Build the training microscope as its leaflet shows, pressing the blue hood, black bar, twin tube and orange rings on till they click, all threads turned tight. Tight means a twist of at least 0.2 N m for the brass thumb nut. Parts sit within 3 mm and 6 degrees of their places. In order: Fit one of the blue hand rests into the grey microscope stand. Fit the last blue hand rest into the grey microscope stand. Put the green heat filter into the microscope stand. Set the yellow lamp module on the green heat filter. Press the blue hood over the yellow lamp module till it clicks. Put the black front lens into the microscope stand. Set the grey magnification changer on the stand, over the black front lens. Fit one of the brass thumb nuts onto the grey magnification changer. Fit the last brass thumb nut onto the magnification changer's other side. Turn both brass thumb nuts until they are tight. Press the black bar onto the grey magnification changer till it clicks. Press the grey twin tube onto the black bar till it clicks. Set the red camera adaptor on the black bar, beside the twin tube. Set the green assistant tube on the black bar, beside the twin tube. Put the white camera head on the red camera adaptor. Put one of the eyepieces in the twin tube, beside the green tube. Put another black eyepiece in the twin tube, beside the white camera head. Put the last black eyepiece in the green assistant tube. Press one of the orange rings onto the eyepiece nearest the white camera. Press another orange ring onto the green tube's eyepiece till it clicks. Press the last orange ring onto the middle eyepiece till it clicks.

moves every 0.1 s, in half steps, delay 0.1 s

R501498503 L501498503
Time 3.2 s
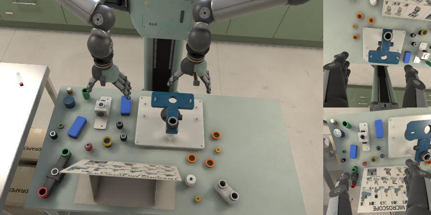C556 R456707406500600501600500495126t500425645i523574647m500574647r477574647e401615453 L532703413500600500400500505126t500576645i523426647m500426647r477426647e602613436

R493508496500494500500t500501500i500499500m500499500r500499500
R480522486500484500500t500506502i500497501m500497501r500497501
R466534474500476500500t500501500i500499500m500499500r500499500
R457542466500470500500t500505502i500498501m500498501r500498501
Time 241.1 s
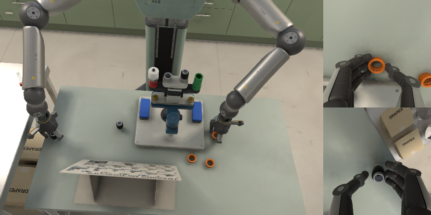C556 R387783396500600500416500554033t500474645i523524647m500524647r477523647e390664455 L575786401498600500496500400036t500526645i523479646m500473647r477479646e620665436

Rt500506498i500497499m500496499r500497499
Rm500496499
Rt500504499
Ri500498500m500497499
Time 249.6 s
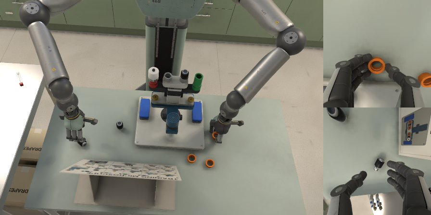C556 R420767392500600500481500402048t500466645i523532647m500532646r477532647e393661452 L575786401498600500496500400036t500526645i523479646m500473647r477479646e620664435

R495516497500536500500
R495516497500536500500
R496514498497534501500
R495514497497532501500
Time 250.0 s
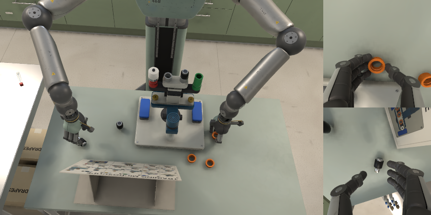C556 R419771391500600500455500411048t500466645i523532647m500532646r477532647e394664451 L575786401498600500496500400036t500526645i523479646m500473647r477479646e620664435

R496512498500528500500
R498510499500524500500
R499516502500518500500
R501520503500512500500
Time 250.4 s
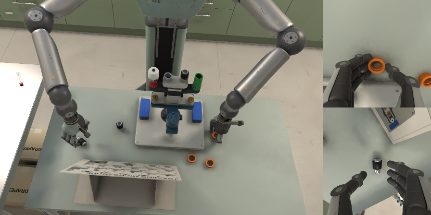C556 R418775391500600500439500420048t500466645i523532647m500532646r477532647e395667451 L575786401498600500496500400036t500526645i523479646m500473647r477479646e620664436

R502514501498506499500
hold
R499500502
R499498502500500500500
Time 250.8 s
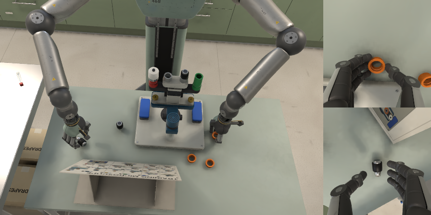C556 R418777391500600500437500422048t500466645i523532647m500532646r477532647e395668451 L575786401498600500496500400036t500526645i523479646m500473647r477479646e620664436

hold
hold
R502500501505500507500
R504502502511502514500
R504504502515502519500
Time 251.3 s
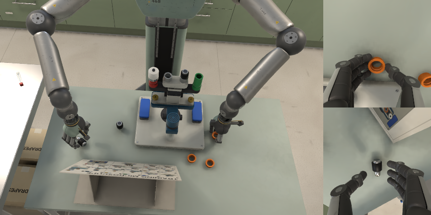C556 R418777391497600503437500422048t500466645i523532647m500532646r477532647e399669448 L575786401498600500496500400036t500526645i523479646m500473647r477479646e620664436

R504506502516502521500
R504504502516502521500
R504504502515500520500
R504506502514500518500
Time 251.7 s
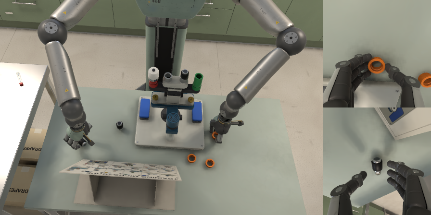C556 R418779391482597515436500423048t500466645i523532647m500532646r477532647e413671438 L575786401498600500496500400036t500526645i523479646m500473647r477479646e620664435

R502510501511502514500
R501522503506502510500
R501532503503500504500
R500532504
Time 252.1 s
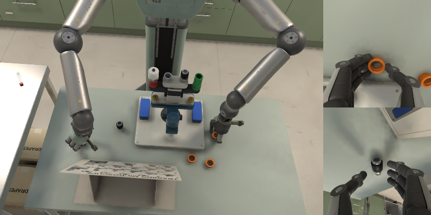C556 R418783390474594522435500424048t500466645i523532647m500532646r477532647e424676434 L575786401498600500496500400036t500526645i523479646m500473647r477479646e620664436

R499524502
R501512503e516508494
R501502503
R500500504
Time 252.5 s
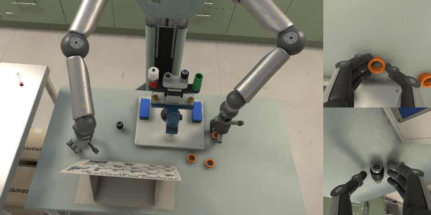C556 R418787390474594522435500424048t500466645i523531646m500532646r477532647e426678434 L575787401498600500496500400036t500526645i523479646m500473647r477479646e620665436

Rt500502500i500499500m500499500r500498500
Rt500505500i500495500m500495500r500494500
Rt500508500i500492500m500492500r500491500
Rt500511500i500489500m500489500r500489500
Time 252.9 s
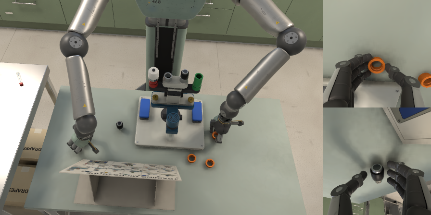C556 R418787390474594522435500424043t500469645i523530646m500529646r477528647e426678434 L575786401498600500496500400036t500526645i523479646m500473647r477479646e620665436

Rt500510500i500489500m500490500r500495500
Rt500505500i500496500m500495500r500495500
Rt500499500i500496500m500501500
Rt500503499i500501500m500497499r500498499
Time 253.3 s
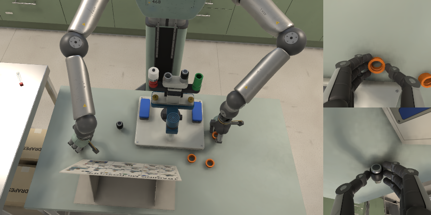C556 R418787390474594522436500424029t500476645i523521646m500522647r477520647e426678434 L576786401498600500496500400036t500526645i523479646m500473647r477479646e620665436

Rt500509497i500498499m500494498r500497498
Rt500514496i500496499m500492498r500495498
Rt500513496i500495499m500491498
Rm500489497
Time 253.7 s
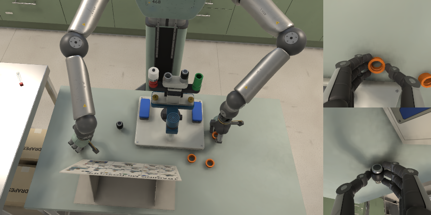C556 R418787390474594522436500424026t500479644i523519645m500523647r477516645e426678434 L575786401498600500496500400036t500526645i523479646m500473647r477479646e620665436

Rm500487496r500496499
Rt500507498i500499500m500489497r500498500
hold
R498494504
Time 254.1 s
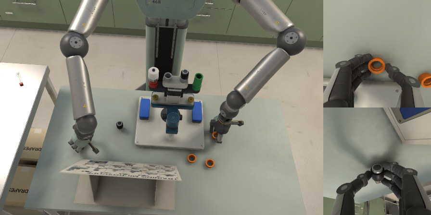C556 R418787390474594522436500424027t500479645i523519646m500523647r477516646e426678434 L575786401498600500496500400036t500526645i523479646m500473647r477479646e620665436

R498472504500496500500t500509497
R498446504500490500500t500508497m500490497
R498440504501482498500
R499450506501478498500
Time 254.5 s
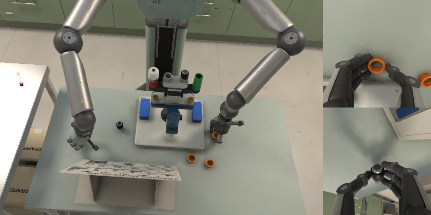C556 R418779391473594520442501419027t500479644i523519646m500523647r477516646e419671435 L575786401498600500496500400036t500526645i523479646m500473647r477479646e620665436

R498466504501476498500t500509497i500498500m500489497r500497499
R498480504501474498500t500511497m500488497
R498490504503474499500t500511496i500497499
R498494504503474499500t500512496m500487496r500496499
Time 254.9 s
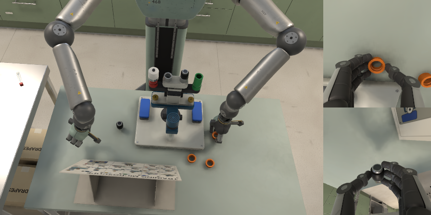C556 R417774391471594516458502409026t500479644i523519646m500523647r477515645e414667437 L575786401498600500496500400036t500526645i523479646m500473647r477479646e620665436

R501496503503476499500m500486496
R498496504502476501500e501488498
R498496504502474501500
R498496504500474500500
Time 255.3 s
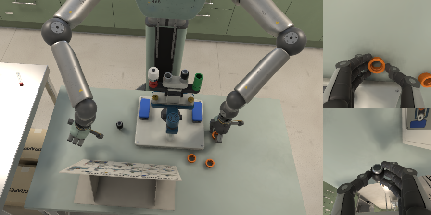C556 R417773391468594511477504403026t500479644i523518646m500523647r477514645e413664437 L575786401498600500496500400036t500526645i523479646m500473647r477479646e620665436

R498498504502476501500
R498498504502476501500
R501498503502476501500
R498496504504474502500
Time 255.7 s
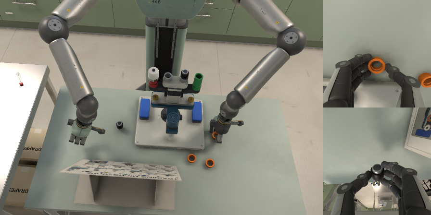C556 R417773391466594506496505400026t500479644i523518646m500523647r477514645e410663438 L575786401498600500496500400036t500526645i523479646m500473647r477479646e620665436

R498496504504474502500
R498498504502476501500
R498498504501476503500
R498496504503476504500
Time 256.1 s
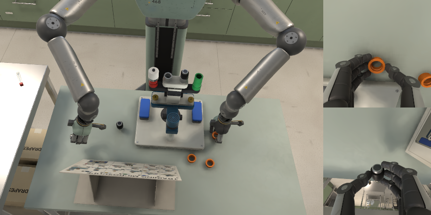C556 R416773391464593501515507401026t500479644i523518646m500523647r477514645e409662439 L575786401498600500496500400036t500526645i523479646m500473647r477479646e620665436

R499496502503476504500
R499498502503476504500
R498498504505476504500
R498498504505474504500e504490497
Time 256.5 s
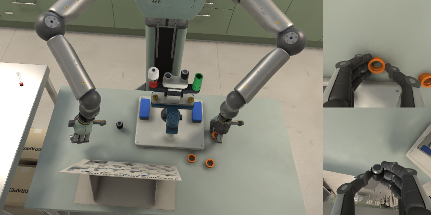C556 R416773391461592497533511406026t500479644i523518646m500523647r477514645e408661439 L575786401498600500496500400036t500526645i523479646m500473647r477479646e620665436

R498498504505474504500
R498496504505476504500
R498496504505476504500
R498498504504476506500
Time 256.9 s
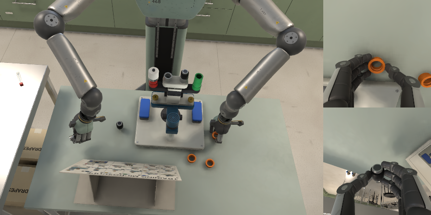C556 R415773392460591493550515415026t500479644i523518646m500523647r477514645e408659439 L575786401498600500496500400036t500526645i523479646m500473647r477479646e620665436

R498498504504476506500
R499496502505476504500
R498498504505476504500
R498498504504476506500e493512505
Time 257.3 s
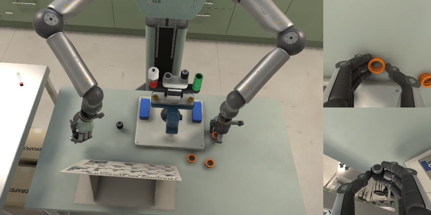C556 R415773392458590488564520426026t500479644i523518646m500523647r477514645e407658439 L575786401498600500496500400036t500526645i523479646m500473647r477479646e620665436

R498498504504476506500
R498498504505476507500
R499496502505476509500
R500498504505478509500
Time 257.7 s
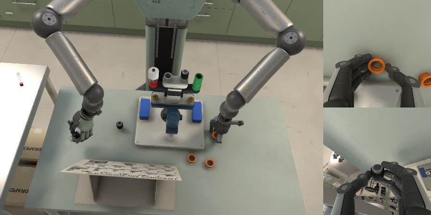C556 R415772392456588483576527440026t500479644i523518646m500523647r477514645e406658440 L575786401498600500496500400036t500526645i523479646m500473647r477479646e620665436

R498498504505478509500
R498496504505476507500e498510504
R498496504505476507500
R498498504505478509500
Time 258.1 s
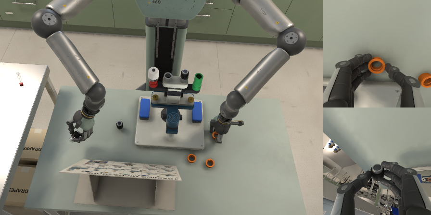C556 R414772392454586479583533456026t500479644i523518646m500523647r477514645e405659441 L575786401498600500496500400036t500526645i523479646m500473647r477479646e621665436

R497498501506478510500
R499498502506478510500i500498500m500485495r500498499e496512503
R498498504506478510500
R497498505506478510500e496508503
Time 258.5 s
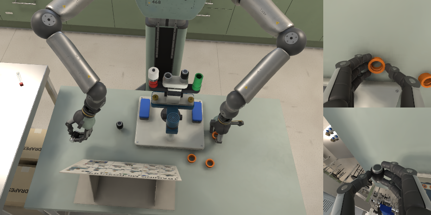C556 R414772392452584475587542472026t500479644i523519646m500523647r477514645e405660441 L575786401498600500496500400036t500526645i523479646m500473647r477479646e621665436

R498498504506478510500
R498498504505478512500
R499498502505478512500
R501496503506478510500e499506502
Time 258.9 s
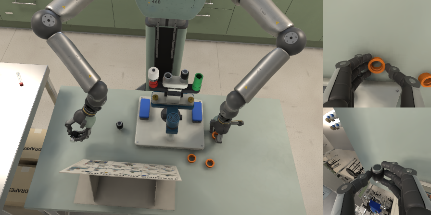C556 R413772392450581470586549489026t500479644i523519646m500523647r477514645e405660441 L575786401498600500496500400036t500526645i523479646m500473647r477479646e620665436

R498498504506478510500e495512506
R496498505505478512500
R498498504505478512500
R501498503507480512500
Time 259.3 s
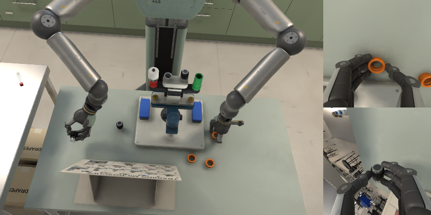C556 R413772393449579466582556506026t500479644i523519646m500523647r477514645e404661442 L575786401498600500496500400036t500526645i523479646m500473647r477479646e620665436

R501498503507480512500e500510500
R498496504507480512500e491520509
R496498505506480514500
R498498504506480514500
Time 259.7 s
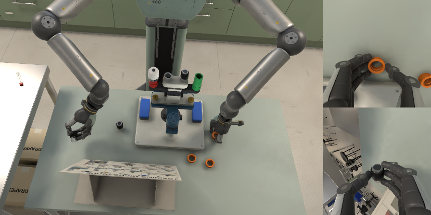C556 R413772393447576462574563522026t500479644i523519646m500523647r477514645e404664443 L575786401498600500496500400036t500526645i523479646m500473647r477479646e620665436

R499498502507480512500
R499496502507480512500e504504500
R498498504508480515500e498516504
R498498504508480515500
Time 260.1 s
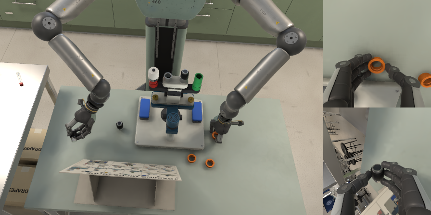C556 R412772393445573458563569537026t500479644i523519646m500523647r477514645e404665443 L575786401498600500496500400036t500526645i523479646m500473647r477479646e620665436

R498498504506480514500
R501496503506480514500
R500498504508482515500e505508498
R498498504508482515500e500514504
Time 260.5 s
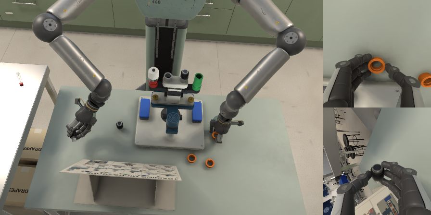C556 R412771393444569454548572550026t500479644i523519646m500523647r477514645e404665442 L575786401498600500496500400036t500526645i523479646m500473647r477479646e620665436

R496498503508482515500
R498498504508482515500t500511497r500499500
R501498503508482515500
R499498502507482517500e504512500
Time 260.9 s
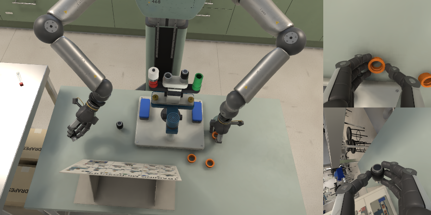C556 R411771393443566451532573560026t500479645i523519646m500523647r477514645e405666442 L575786401498600500496500400036t500526645i523479646m500473647r477479646e620665436

R498498504507482517500e495518506
R497498505507484517500
R496498503509484518500
R499498502508484515500e507506499
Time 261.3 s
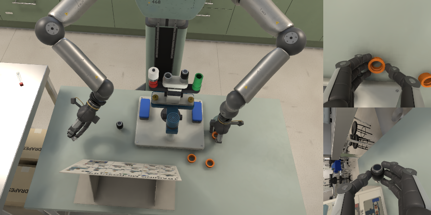C556 R411771393441562447514572568026t500479645i523519646m500523647r477514645e406669442 L575786401498600500496500400036t500526645i523479646m500473647r477479646e620665436

R501498503505490509500
hold
hold
hold
R501498503503494508500e496512503
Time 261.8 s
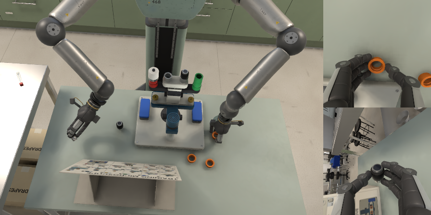C556 R411771394441560446508571570026t500479645i523519646m500523647r477514645e406669442 L575786401498600500496500400036t500526645i523479646m500473647r477479646e620665436

R499498502508486515500e496516507
R496496503509484518500
R498496504509484518500e504510502
R500498504509486518500e497518505
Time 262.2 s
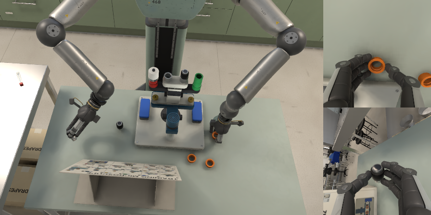C556 R410771393441557444493566574026t500479645i523519646m500523647r477514645e405672443 L575786401498600500496500400036t500526645i523479646m500473647r477479646e620665436

R498498504509486518500e497520510
R498498504508484520500e496518507
R498498504508484520500e498516508
R500498504509486518500e498516508
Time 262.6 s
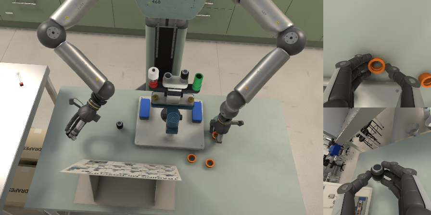C556 R410771394440553441476559577026t500479645i523519646m500523647r477514645e404676446 L575786401498600500496500400036t500526645i523479646m500473647r477479646e620665436

R501496503509486518500e501514507
R498498504508486520500e498516508
R498498504508486520500e498516508
R499500506508486520500e498516508
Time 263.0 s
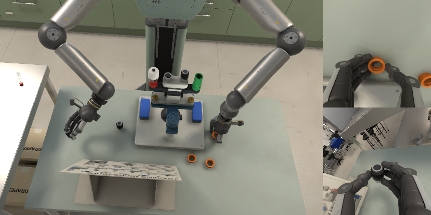C556 R409771394439549438460548578026t500479645i523519646m500523647r477514645e403680448 L575786401498600500496500400036t500526645i523479646m500473647r477479646e620665436

R500496504508488520500e500516504
R500496504510488520500e499514506
R501498503510488520500e497512505
R498498504508488520500
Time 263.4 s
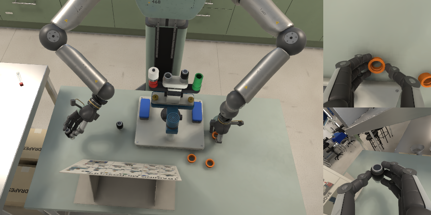C556 R409771394438544435446535576026t500479645i523519646m500523647r477514645e402684450 L575786401498600500496500400036t500526645i523479646m500473647r477479646e620665436

R500498504508488520500e501506503
R501500503510488520500
R500502504510488520500e502506501
R501504503508488520500
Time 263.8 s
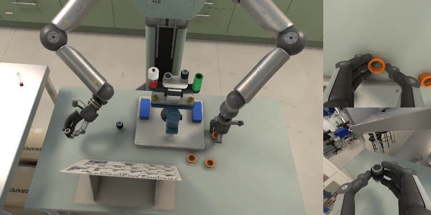C556 R409771394438540433434520573026t500479645i523519646m500523647r477514645e402685451 L575786401498600500496500400036t500526645i523479646m500473647r477479646e620665436

R500512504510490520500e512506493
R500526504510490520500e528506485
R498544504508492520500e544512473
R499552502506494514500e557518470
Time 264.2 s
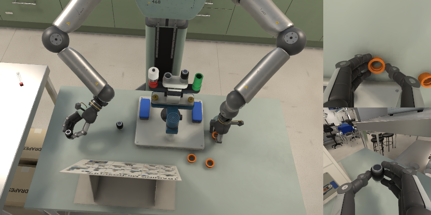C556 R408776395437535431427504568026t500479645i523519646m500523647r477514645e407688448 L575786401498600500496500400036t500526645i523479646m500473647r477479646e620665436

R501550503505496509500t500508498i500499500m500488496r500499500
R501530503t500503499m500496499
Rt500499500i500501500m500501500r500501500
hold
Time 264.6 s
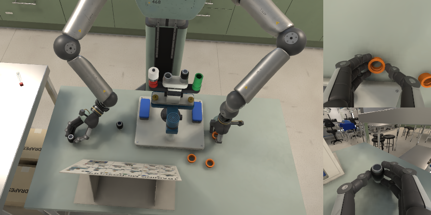C556 R408785394437533430425497566027t500479645i523519646m500524647r477514645e414691445 L575786401498600500496500400036t500526645i523479646m500473647r477479646e620665436

Rt500499500i500501500m500501500r500502500
Ri500501500m500501500
Rt500497500i500503500m500503500r500504500
Rt500493500i500507500m500506500r500509501
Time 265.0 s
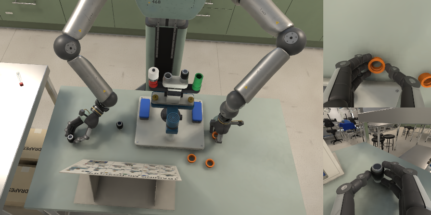C556 R408785394437533430425498566031t500477645i523520646m500525647r477516645e414691445 L575786401498600500496500400036t500526645i523479646m500473647r477479646e620665436

Rt500490499i500510500m500508499r500513501
Ri500509500r500512501
Rm500503499
Rt500497500m500501500
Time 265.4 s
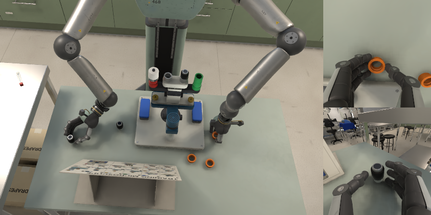C556 R408785394437533430425498566047t500468645i523530646m500533647r477529646e414691445 L575786401498600500496500400036t500526645i523479646m500473647r477479646e620665436

R503496504m500499500r500502500
R514482518
R526468533
R528460538503500499500e436516558
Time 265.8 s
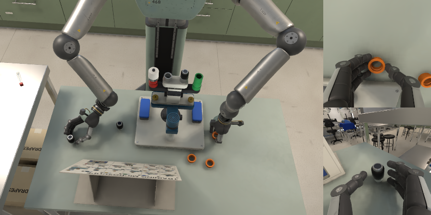C556 R410782397437534430425498566048t500467645i523532646m500532646r477531646e409694451 L576787401498600500496500400036t500526645i523479646m500473647r477479646e620665436

R525456535504500495500e440504555
R515464520509498491500e459486529
R508476506515498487500e469466505
R502482496517500484500
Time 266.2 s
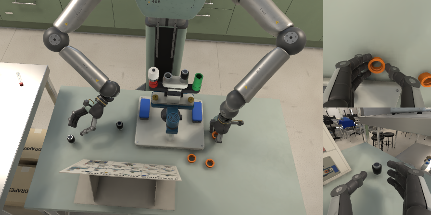C556 R415775402439541432425497566048t500467645i523532646m500532647r477532646e398691459 L575786401498600500496500400036t500526645i523479646m500473647r477479646e620665436

R497484496518500482500
R496484498520500483500
R496484498520500483500
R496486498520500483500
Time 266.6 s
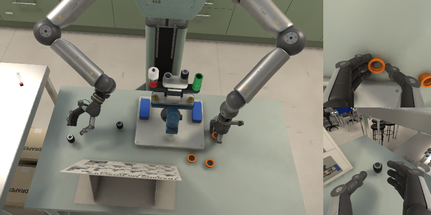C556 R414772401445558439425498566048t500467645i523532646m500532647r477532646e394678456 L575786401498600500496500400036t500526645i523479646m500473647r477479646e620665436

R496486498520500483500
R496486498520500483500
R496486498520500483500
R497486496520500483500
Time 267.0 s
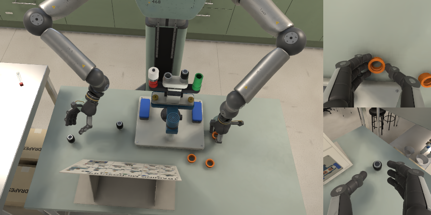C556 R414770401454572449424498565048t500467645i523532646m500532647r477532646e389668458 L575786401498600500496500400036t500526645i523479646m500473647r477479646e620665436

R495486496520500483500
R495486497520500483500
R496486498520500483500
R496486498520500483500
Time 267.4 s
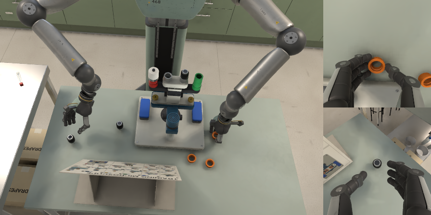C556 R413768400464584460424499565048t500467645i523532646m500532647r477532646e385663462 L575786401498600500496500400036t500526645i523479646m500473647r477479646e620665436

R495486496519500485500
R495488497519500485500
R497488496520500483500
R497488496516500486500
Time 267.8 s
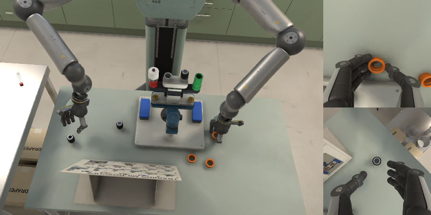C556 R412766399476593473424499565048t500467645i523532646m500532647r477532646e383660463 L575786401498600500496500400036t500526645i523479646m500473647r477479646e620665436

R496490498512500488500
R498492499509500491500
R500492500508500493500
R499494502507500495500
